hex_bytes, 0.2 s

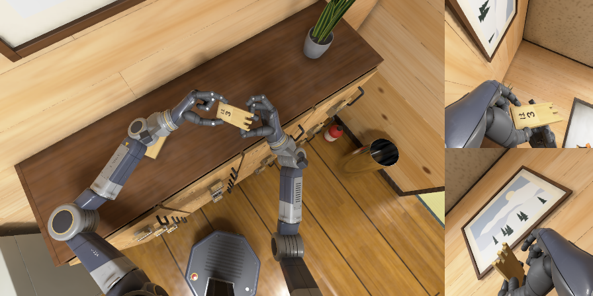R 56 572 262, -94 -34 -2, 21 -61 77, 33, tips 15 14 110, 15 80 110, 6 43 72, -10 41 63, -22 40 56. L 2 583 280, 98 8 -19, -20 61 -77, 25, tips 15 -19 124, 15 -74 125, 6 -45 63, -10 -42 56, -22 -41 51. Camera 2035, 1 96 29, 100 -1 0

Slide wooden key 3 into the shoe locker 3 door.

88183461D80A70A7B4A7880080080080080080080080580D8007F88158067FE8178458F69A7804648879E61800800800800800800800800800800800800800800800
